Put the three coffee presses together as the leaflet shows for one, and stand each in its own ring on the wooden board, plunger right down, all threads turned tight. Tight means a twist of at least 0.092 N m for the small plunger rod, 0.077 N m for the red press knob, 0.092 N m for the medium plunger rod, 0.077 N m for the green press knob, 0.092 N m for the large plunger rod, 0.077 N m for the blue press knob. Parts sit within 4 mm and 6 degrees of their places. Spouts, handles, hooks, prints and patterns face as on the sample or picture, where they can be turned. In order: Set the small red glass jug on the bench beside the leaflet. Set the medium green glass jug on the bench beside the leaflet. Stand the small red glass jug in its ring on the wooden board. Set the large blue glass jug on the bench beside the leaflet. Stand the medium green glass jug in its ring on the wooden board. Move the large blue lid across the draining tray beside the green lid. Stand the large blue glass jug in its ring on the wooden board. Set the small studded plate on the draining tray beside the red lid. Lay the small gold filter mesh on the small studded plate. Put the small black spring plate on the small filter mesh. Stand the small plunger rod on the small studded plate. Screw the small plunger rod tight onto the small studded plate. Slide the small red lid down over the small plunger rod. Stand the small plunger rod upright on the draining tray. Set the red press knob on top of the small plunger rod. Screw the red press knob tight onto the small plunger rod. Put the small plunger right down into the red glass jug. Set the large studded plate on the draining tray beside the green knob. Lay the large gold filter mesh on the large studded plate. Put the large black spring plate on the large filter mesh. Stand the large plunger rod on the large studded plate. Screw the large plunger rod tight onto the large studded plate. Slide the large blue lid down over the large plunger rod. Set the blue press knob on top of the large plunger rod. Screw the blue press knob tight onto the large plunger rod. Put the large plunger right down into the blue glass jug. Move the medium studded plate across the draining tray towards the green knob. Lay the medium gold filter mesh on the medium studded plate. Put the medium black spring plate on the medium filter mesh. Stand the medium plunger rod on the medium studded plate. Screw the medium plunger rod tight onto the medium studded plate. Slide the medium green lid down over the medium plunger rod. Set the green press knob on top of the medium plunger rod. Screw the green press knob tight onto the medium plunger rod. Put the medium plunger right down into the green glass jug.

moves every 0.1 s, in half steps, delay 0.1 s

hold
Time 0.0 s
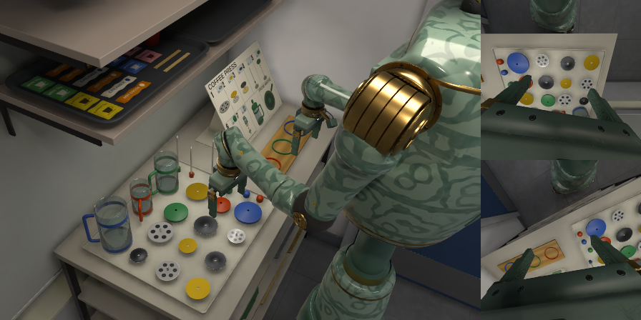C543 R564732518500600500437500422110e628678483 L504736453501600500437501422110e549676396

hold
Le486500489
hold
hold
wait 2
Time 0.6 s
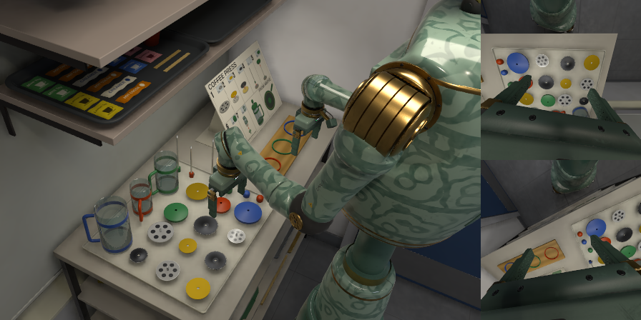C543 R564732518500600500437500422110e628678483 L504736453501600500437501422110e547676394

B500499501
B502493505
B506482512
B511469520
B514459527
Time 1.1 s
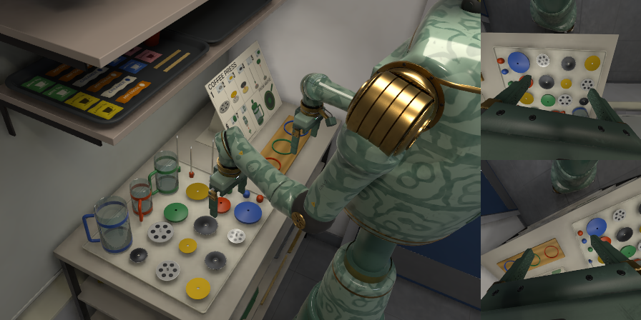C543 R563731520500600501439501421110e628678487 L505736454501600501439501421110e549676397

B517452532
B519447535
B519445537
B518447536
B517453532
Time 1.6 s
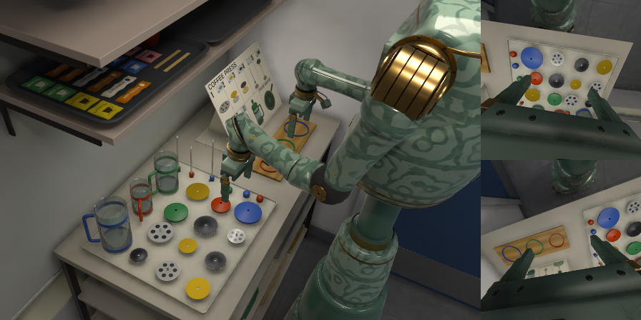C543 R560732543500600500449500414110e629678515 L511736470500600500449501414110e561676416

B515460527
B511469520
B506481512
hold
L501498492
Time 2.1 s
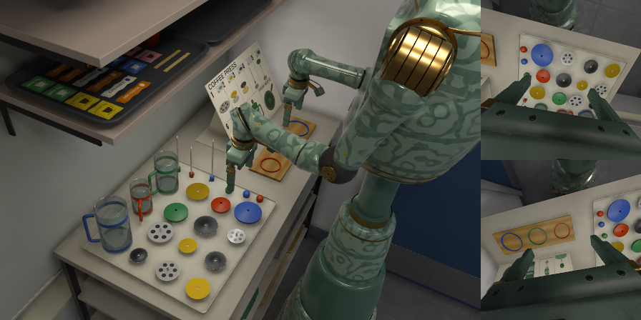C543 R557732557500600500456500410110e627678536 L513736480500600500456500410110e568676432

R501496492
hold
hold
R492506503499492506500 L498500507504508505500
R483512495501484514500 L494498505510516510500
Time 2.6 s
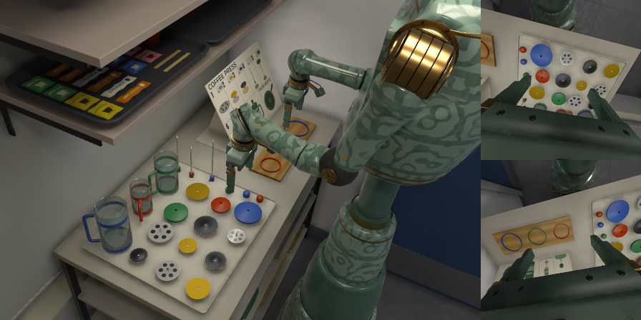C543 R557732556499600500456500410110e627678536 L513736479500600501455501411110e568676432

R469522486503470523500 L488498504518530516500
R457532481503458533500 L485498510523542523500
R448538482504450540500 L481498515527550527500
R446538484504448540500 L482498519529552528500
R448536482504448540500 L484496518529552528500
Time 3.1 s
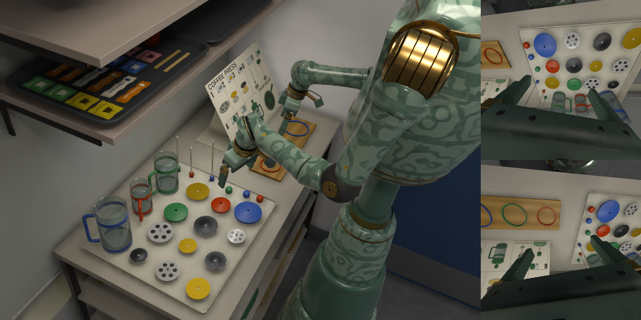C543 R546740552474596498489495401110e632677544 L509736482486597522427505431110e567677419

R451532480502452539500 L486496514528548526500
R464524483502464532500 L489496509522536521500
R477516490502476522500 L492496506514524514500
R489508496500488510500 L497498505508512507500
hold
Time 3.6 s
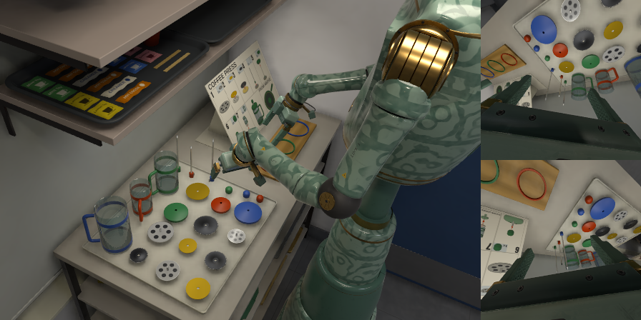C543 R537746549452587489523500403110e632675550 L506735485480587545409500459110e564675406

hold
hold
hold
hold
R502498499
R500498497
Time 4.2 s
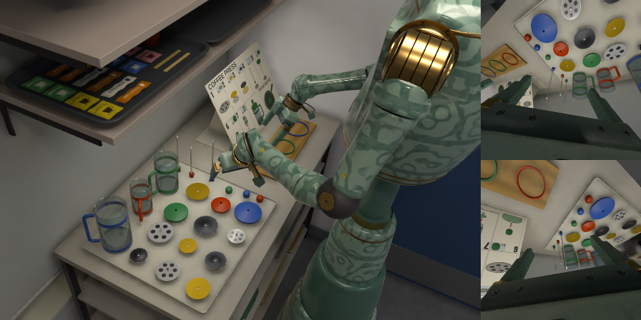C543 R537746549452587488523500403110e631675551 L506735485480587546409500460110e563675405

hold
hold
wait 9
Re506508501 Le500508497
L502498499
Re507516502 Le499516496
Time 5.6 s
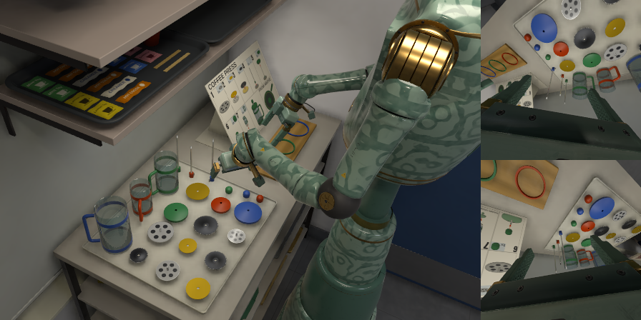C543 R537746548452587488523500403110e632675550 L506735485480587546409500460110e563676405

Re507516502 Le500516497
Re508520504 Le499520498
Re507518505 Le498518497
R501498502e507522505 Le498522497
Re508524504 L500498500e498524497
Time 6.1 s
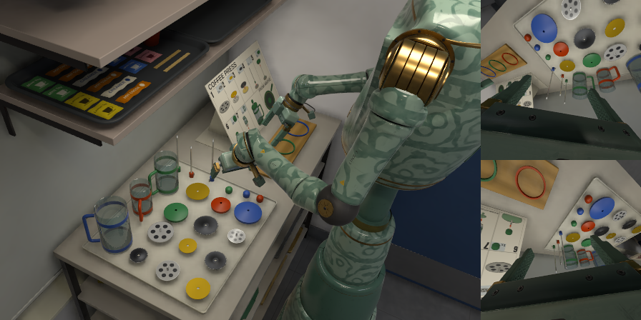C543 R537746548452587488523500403110e633680551 L506735485480587545409500460110e563680404

Re507526505 L500498500e498526497
Re507528505 Le496528498
Re507530505 Le496530498
Re505532506 Le495532497
Re505534506 Le493534498
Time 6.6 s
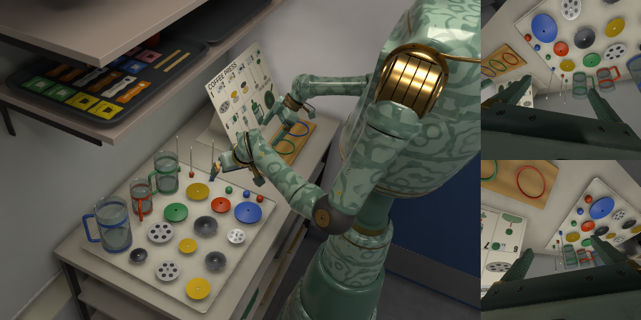C543 R537746548452587488523499403110e635687552 L506735485480587546409500460110e563687403

Re505536506 Le493536498
Re503536508 Le492538499
Re502538509 Le490538500
R500498503e502538509 Le490540500
R500498503501500502500e501540507 Le490540503
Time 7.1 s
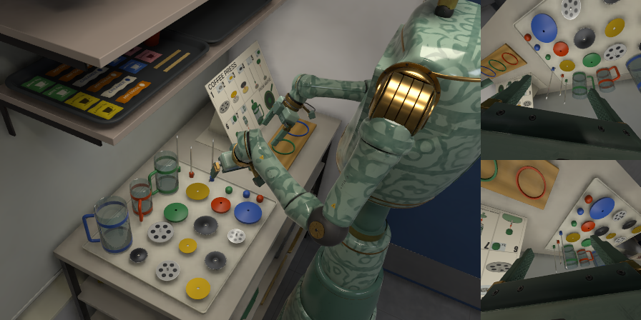C543 R537746548452587488523499403110e636697554 L506735485480587546409500460110e561697403

Re499540508 Le490540503
Re497540510 Le487540503
Re495540509 Le485538504
R500500500e493538511 Le484538505
Re493538511 Le484538505
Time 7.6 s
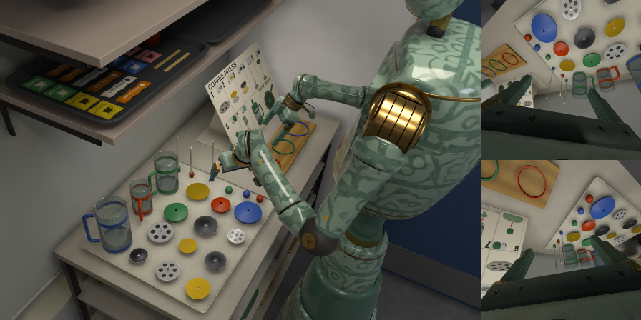C543 R537746548451587488523500403110e635707556 L506735485480587546408500460110e558707403

Re490540510 Le482538506
Re490540510 Le481538508
Re489538511 Le479536506
Re487538510 Le478536507
Re486538511 Le478534507
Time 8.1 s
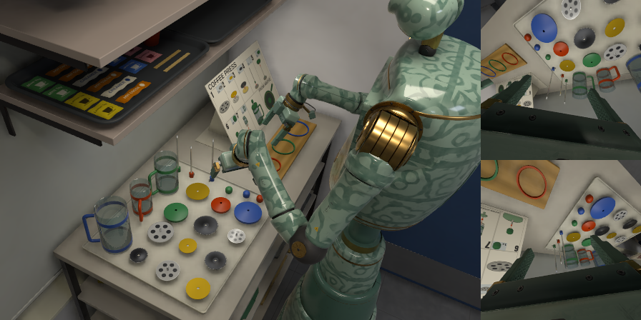C543 R537746548451587488523500403110e633717559 L506735485480587546408500460110e553717405

Re484536512 Le476534509
Re484536512 Le473532508
R501500502e483536514 Le472532507
Re481536515 Le471530508
R500500500e480534516 L501500502e468528508
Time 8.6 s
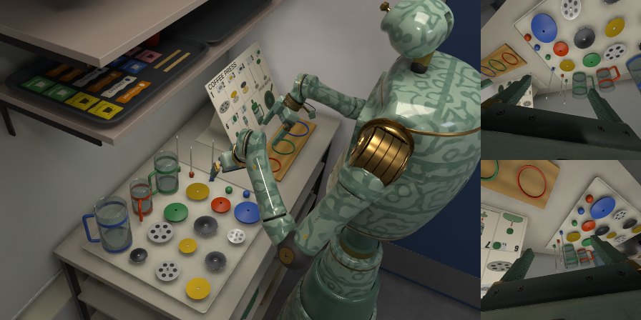C543 R537746548451587488523500403110e629727562 L506735485480587545408500460110e547726407

Re480532516 Le465526504
Re479532519 Le464522503
Re479530519 Le461522502
R500500500e478530520 Le461518502
Re476528521 Le459516499
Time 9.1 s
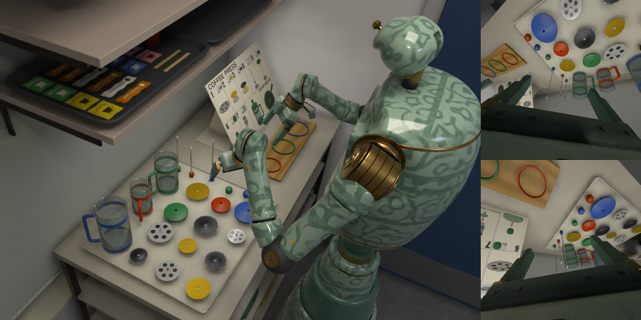C543 R537746548451587488523500403110e624736567 L506735485480587545408500460110e537733408

Re476526524 Le458512498
Re475522527 Le458510498
Re475520527 Le458508498
Re477518529 Le458506498
R500500500501500502500e477516529 Le460504498
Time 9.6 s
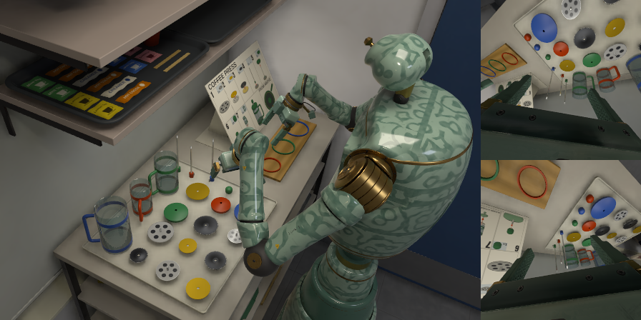C543 R537746548452587488523499403110e618742573 L506735485480587545408499460110e526736408

Re480512526 Le466502496
R500500500500498500500e482508522 L501500502e472500497
R500500500e485506520 Le476500499
Re486506518 Le479502499
Re488506517 Le482502499
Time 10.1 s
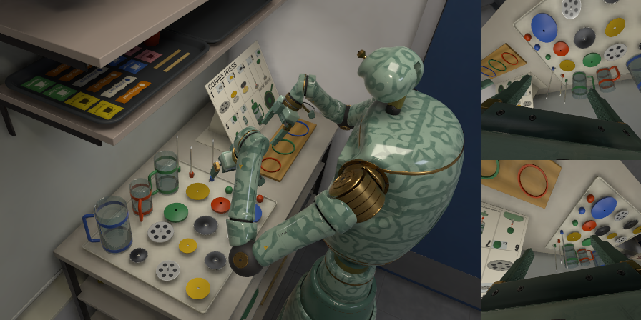C543 R537746548451587488524500403110e613745580 L506735485480587545408499460110e518736407

Re488504514 Le483502498
Re490504513 Le486502498
hold
Re495502509 Le490500497
hold
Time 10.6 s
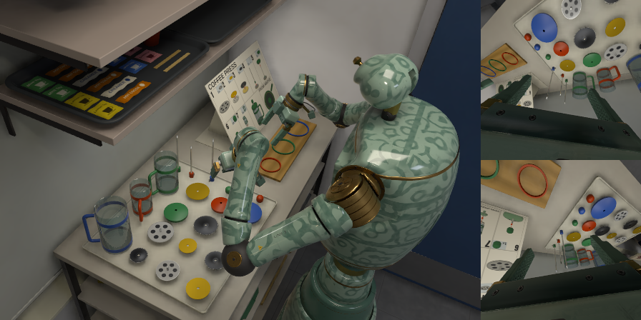C543 R537746548452587488524500403110e610746583 L506735485480587545408500460110e513736407

R500502500 L500502500
hold
hold
L500502500502500499472
L486506501503500500500
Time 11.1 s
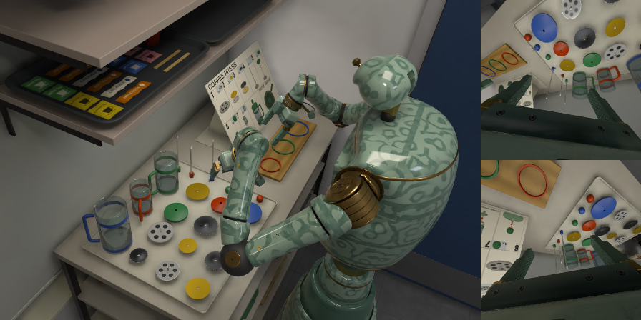C543 R537746548452587488524500403110e609746584 L506735485480587545408500460110e513736407

L467512503504498502500
L442520507504498502500
L418528509505496503500e530554535
L402534511507496505500e536560553
L396536510507496505500e537552560
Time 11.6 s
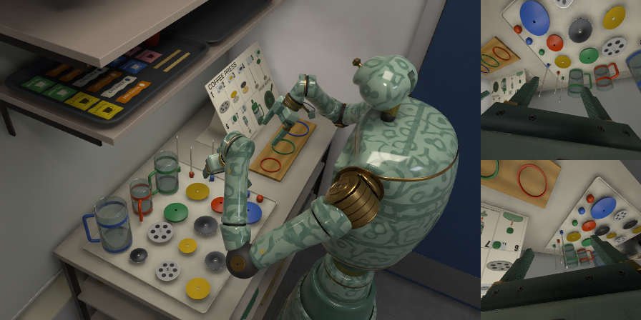C543 R537746548452587488524500403110e609746584 L494739487478585548409500459082e517744411

L395536509508494507500
L395538509509494505500
L395538509509494505500
L393536510508494507500
L393536510508494507500e487484536
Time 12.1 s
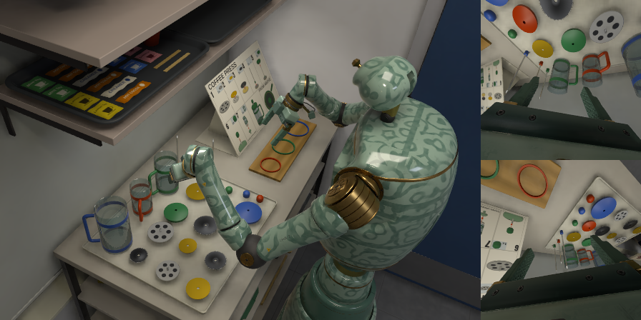C543 R537746548452587488524500403110e609746585 L467749490474580554410501456082e523751425

L395534512508496507500
L399532511508496507500
L405528509508494507500
L427522507
L452512504504496505500
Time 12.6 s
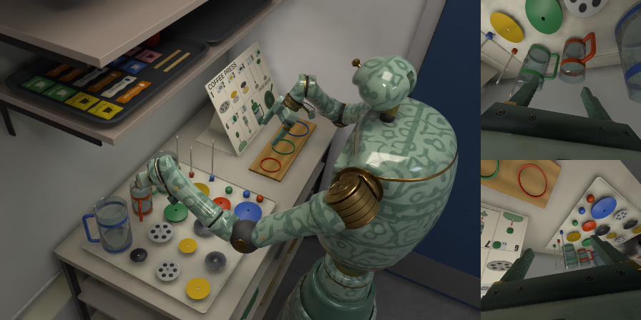C543 R537746548452587488524500403110e609746585 L440758493470576558412501453082e517744432

L476504501
hold
hold
hold
hold
hold
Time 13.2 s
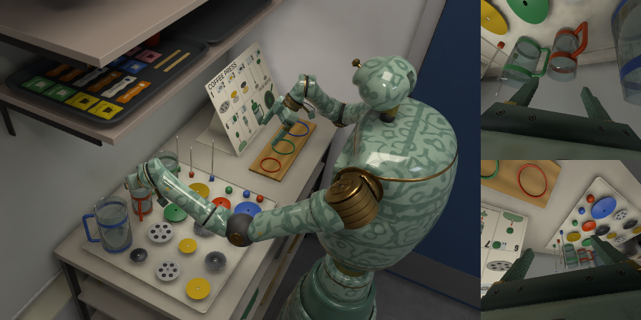C543 R537746548452587488524500403110e609746585 L433760493467574558413500451082e515741433

hold
L502498499
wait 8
L498502504
L497510510
L497518515
L494526518
